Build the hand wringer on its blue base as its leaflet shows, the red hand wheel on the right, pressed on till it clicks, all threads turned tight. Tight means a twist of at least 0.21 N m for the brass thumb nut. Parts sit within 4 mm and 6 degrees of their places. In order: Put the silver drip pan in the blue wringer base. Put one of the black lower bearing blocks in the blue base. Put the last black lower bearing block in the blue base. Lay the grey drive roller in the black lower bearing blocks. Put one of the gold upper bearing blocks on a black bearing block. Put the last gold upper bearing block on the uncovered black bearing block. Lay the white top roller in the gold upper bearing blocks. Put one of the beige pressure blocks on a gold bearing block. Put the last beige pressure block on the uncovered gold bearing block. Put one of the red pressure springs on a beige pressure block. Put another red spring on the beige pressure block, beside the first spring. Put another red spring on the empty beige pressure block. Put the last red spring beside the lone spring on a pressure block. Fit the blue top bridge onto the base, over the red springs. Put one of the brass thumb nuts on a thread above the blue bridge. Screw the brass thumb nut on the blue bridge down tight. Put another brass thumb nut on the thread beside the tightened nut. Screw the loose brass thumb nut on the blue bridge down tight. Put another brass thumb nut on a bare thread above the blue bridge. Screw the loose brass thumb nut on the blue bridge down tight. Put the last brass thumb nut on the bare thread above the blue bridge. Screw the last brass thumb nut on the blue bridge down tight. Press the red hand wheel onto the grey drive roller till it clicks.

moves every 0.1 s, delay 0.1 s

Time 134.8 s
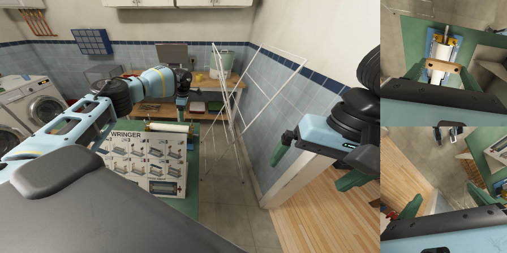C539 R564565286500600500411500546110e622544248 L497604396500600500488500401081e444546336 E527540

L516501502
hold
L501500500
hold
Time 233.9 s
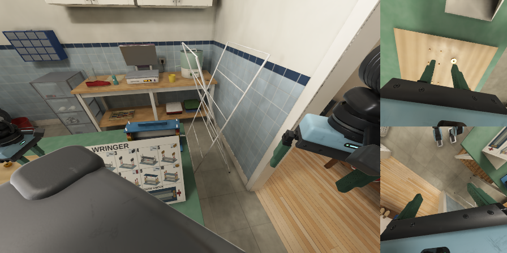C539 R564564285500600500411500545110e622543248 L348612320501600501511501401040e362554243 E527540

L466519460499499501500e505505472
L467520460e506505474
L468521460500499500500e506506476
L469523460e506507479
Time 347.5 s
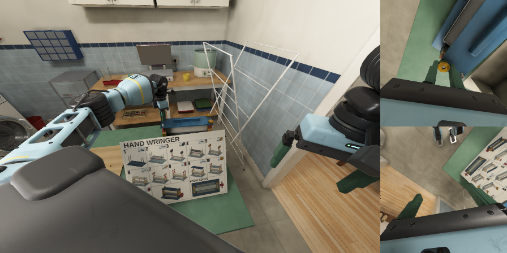C539 R564564285500600500411500546110e622543248 L464612401499600500539500408027e426555334 E527540

L503500502499553499500
L503500501499553499500
L503500501498553499500
L503500501498553499500
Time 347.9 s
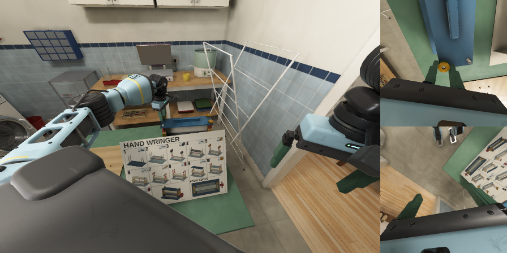C539 R564564285500600500411500546110e622543248 L464612401500600501464501407027e426555334 E527540

L503500501498553499500
L502500500499553500500
L502500500499553500500
L502500500498553500500
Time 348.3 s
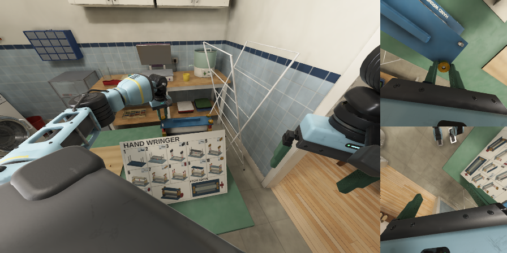C539 R564564285500600500411500546110e622543248 L464612401500600500409500459027e426555334 E527540

L502500500499546500510
L502500500500510500508
L501500500500470500500
L500500500500451500500e502497500
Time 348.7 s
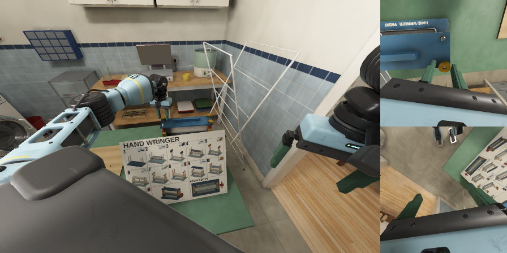C539 R564564285500600500411500546110e622543247 L464612401500600500401500511036e426555334 E527540

L499500500501448500500
L499499500501448501500
L500501500501447501500
L501500501501448500500
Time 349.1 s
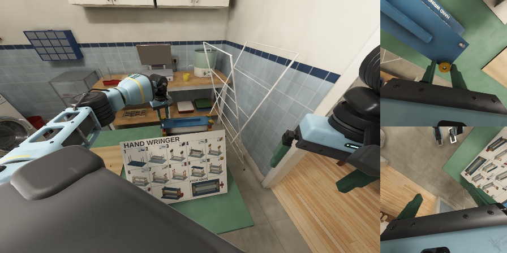C539 R564564285500600500411500546110e622543248 L464612402500600500420500441035e427555334 E527540

L500500500501448500500
L499500499501448500500
L500500500501448500500
L500500500501447500500
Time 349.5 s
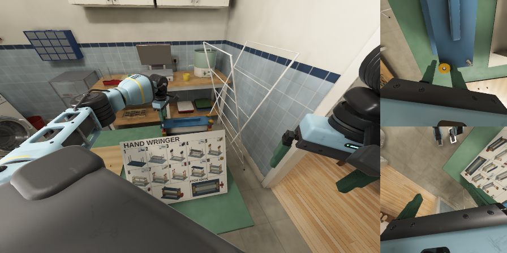C539 R564564285500600500411500546110e622543248 L464612402500600500484500401035e426555334 E527540

L500500500501447501500
L500500500501448501500
L500500500501451500500
L500500500501469500500
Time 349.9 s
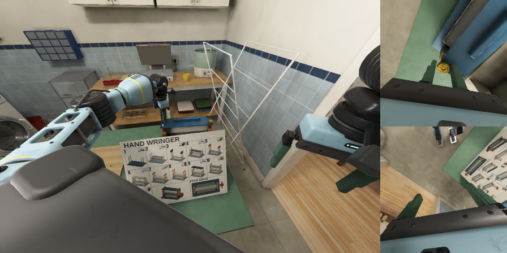C539 R564564285500600500411500546110e622543248 L464612402500600500565500424035e427555334 E527540

hold
L500500500
L500500500500500500500
hold
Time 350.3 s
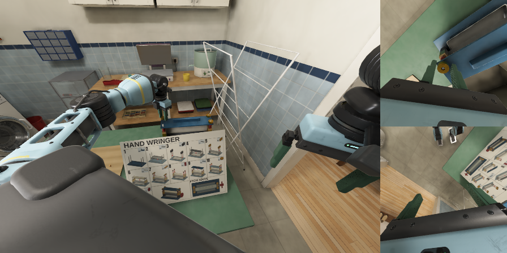C539 R564564285500600500411500546110e622543248 L464612402500600500578500438035e426556334 E527540

hold
L500500500500479500500
L500500500501457500500
L500500500501448501500
L500500500501448501500
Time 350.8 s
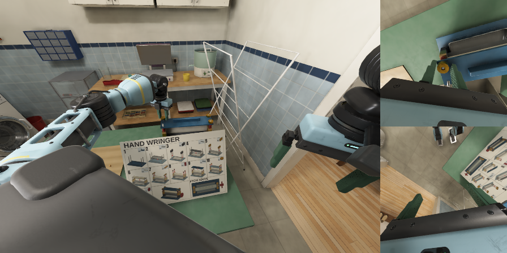C539 R564564285500600500411500546110e622543248 L464612402500600500596500473035e427556334 E527540

L500500500501448500500
L500500500501448500500
L500500500501448500500
L500500500501448501500e500497500
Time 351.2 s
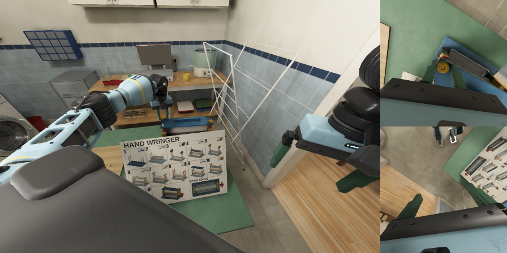C539 R564564285500600500411500546110e622543248 L464612402500600500588500548035e427556334 E527540

L500500500501448501500
L500500500501447500500
L500500500501448500500
L500500500501448500500
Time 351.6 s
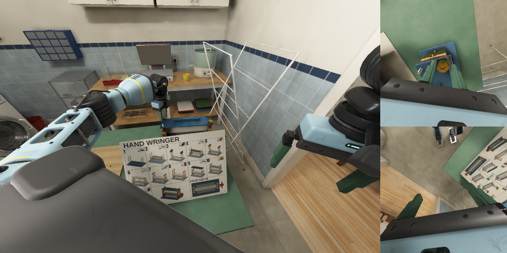C539 R564564285500600500411500546110e622543247 L464612402500600500529501596035e427556334 E527540

L501500500501447500500
L500500499501454500484
L500500500500491500500
L500500500499530500500
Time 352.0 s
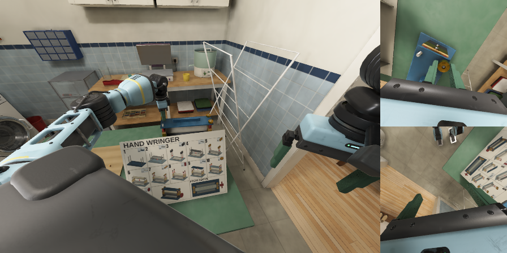C539 R564564285500600500411500546110e622543247 L464612401500600500463500593026e427556334 E527540

L499500501499549500500
L499500501499552500500
L499500501499553500492
L499500502499553500500
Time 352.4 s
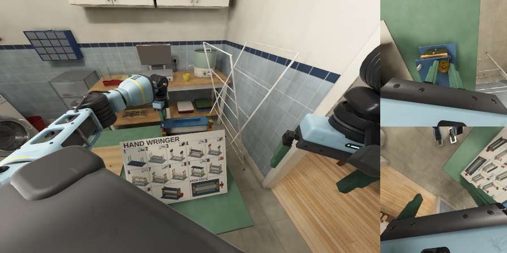C539 R564564285500600500411500546110e622543248 L464612401500600500531501595025e427556334 E527540

L499500502499552500500
L499500503499552500500
L500500503499553500500
L500500503499553500500
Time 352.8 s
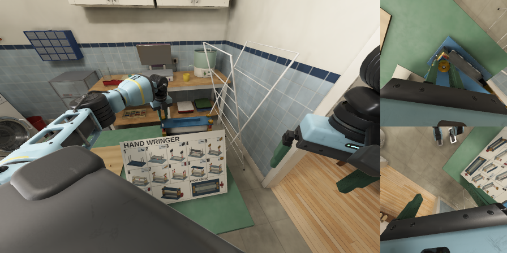C539 R564564285500600500411500546110e622543248 L464612401500600500589500546025e426556334 E527540

L500500503499553500500
L501500504499553500500
L501500504499552500500
L502500504500552499500
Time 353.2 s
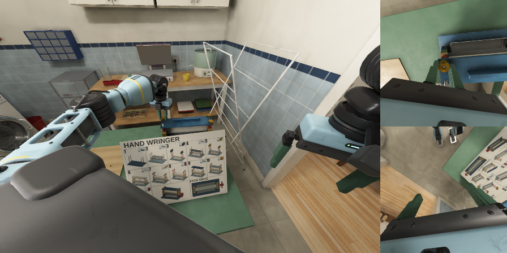C539 R564564285500600500411500546110e622543248 L464612401499600499596501471025e426556334 E527540

L502500503500553499500
L502500503500553499500
L503500503499553499500
L503500503499553499500
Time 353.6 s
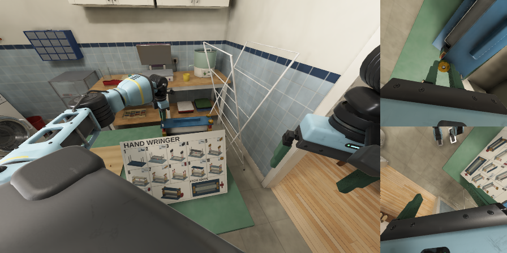C539 R564564285500600500411500546110e622543248 L463612401499600500548501412025e426556334 E527540

L503500502499553499500
L503500502498553499500
L504500501498553499500
L504500501498553499500
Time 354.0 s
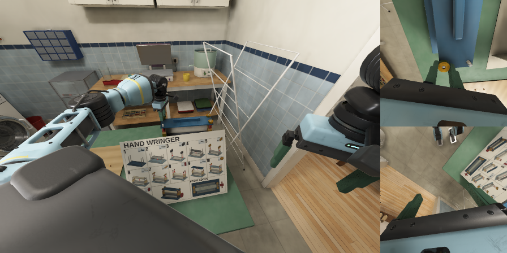C539 R564564285500600500411500546110e622543248 L463612402499600500472500404025e426555334 E527540

L503500501498553499500
L503500500498553499500
L503500500498553499500
L503500500498553499500
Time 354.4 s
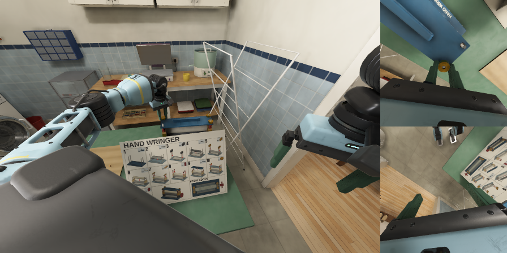C539 R564564285500600500411500546110e622543248 L464612402500600501413500450025e426555334 E527540

L502500500498553500500
L502500499499546500510
L502500499499510500500
L501500500500471500500
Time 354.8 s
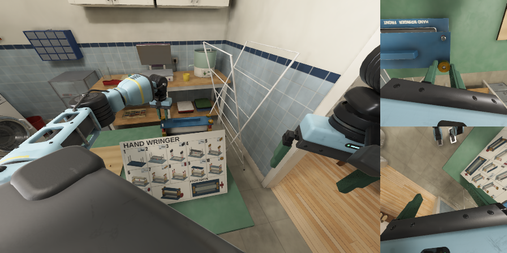C539 R564564285500600500411500546110e622543247 L464612402500600500401500515035e426555334 E527540

L500500500501451500500e501497500
L499500500501448500500
L500499500501448500500
L500501500500447500500
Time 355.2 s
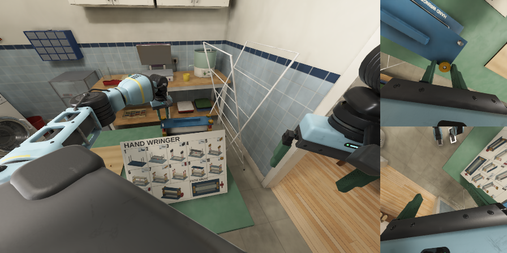C539 R564564285500600500411500546110e622543248 L464613402501600500414501449035e427555334 E527540

L500500500501447500500
L500500500501448501500
L500500500501448501500
L500500500501448500500
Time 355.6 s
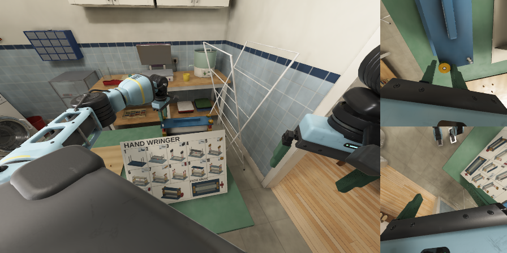C539 R564564285500600500411500546110e622544248 L464613402500600500475500403035e427555334 E527540

L500500500501447500500
L500500500501447500500
L500500500502448501500
L500500500501448501500
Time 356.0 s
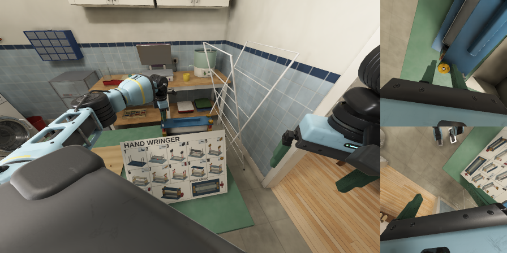C539 R564564285500600500411500546110e622543248 L464613402500600500558500419035e427556334 E527540

L500500500501448500500
L500500500501447500500
L500500500501448500500
L500500500501448500500
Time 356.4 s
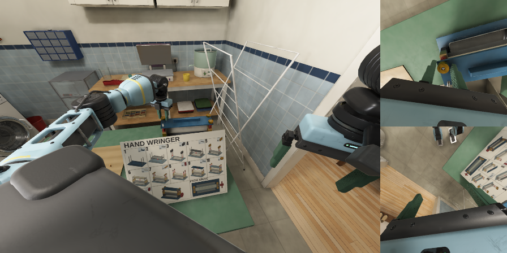C539 R564564285500600500411500546110e622543248 L464613402500600500596500473035e427556334 E527540

L500500500501448501500
L500500500501448501500e500497501
L501500500501448501500
L500500500501447500500
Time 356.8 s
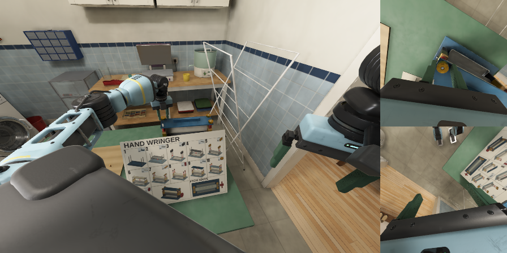C539 R564564285500600500411500546110e622543247 L464613402499600500588501548035e427556334 E527540

L500499500502447500500
L499500499501448501500
L500500499501448500500
L501500500501448500500
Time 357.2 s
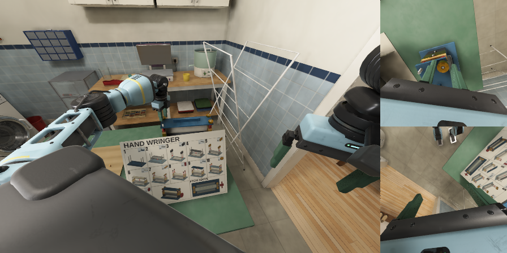C539 R564564285500600500411500546110e622543248 L464612402499600499529501596035e427556334 E527540

L500500500501447500500
L500500500501455500484
L500500500500491500500
L500500501499530500500
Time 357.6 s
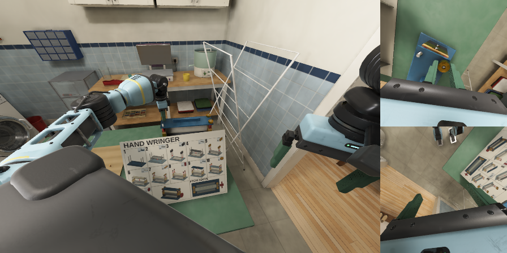C539 R564564285500600500411500546110e622543248 L464612401500600499464500593027e427556334 E527540

L500500501499549500500
L500500501499553500500
L500500501499553499490
L500500502499553499500
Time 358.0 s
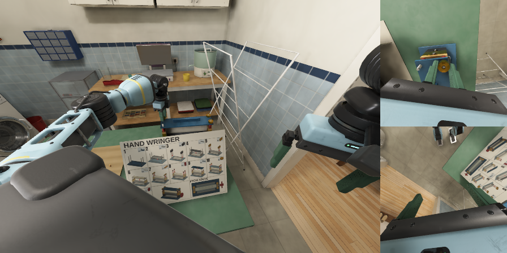C539 R564564285500600500411500546110e622543248 L464613401499600500531501595027e427556334 E527540

L500500502499553500500
L500500502499553500500
L500500502499553500500
L500500503499550500500
